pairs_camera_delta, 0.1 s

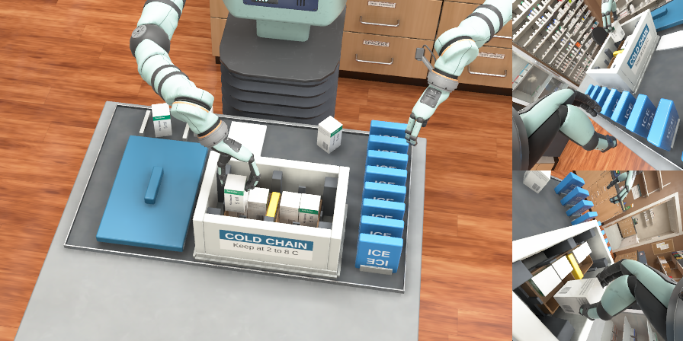R -40 26 1801, -5 86 50, 99 11 -9, 37, tips 13 12 105, 17 62 105, 4 61 105. L 355 -87 1878, 0 64 77, 55 -64 54, 48, tips 13 -9 105, 18 -69 106, 4 -70 106. Base. Camera 1579, 0 -65 -76

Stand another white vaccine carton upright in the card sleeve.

R: position x=+0 y=+5 z=+4 rotation rx=+0.0 ry=-0.2 rz=-0.2 grip=-15 thumb thumb_x=+0 thumb_y=+12 thumb_z=-1 index index_x=-1 index_y=-7 index_z=-1 middle middle_x=+0 middle_y=-6 middle_z=-2 | L: position x=+0 y=+0 z=+0 thumb thumb_x=+0 thumb_y=+0 thumb_z=+0 index index_x=+0 index_y=+0 index_z=+0 middle middle_x=+0 middle_y=+0 middle_z=+0 | base forward=+0 left=+0 turn_left=+0.0
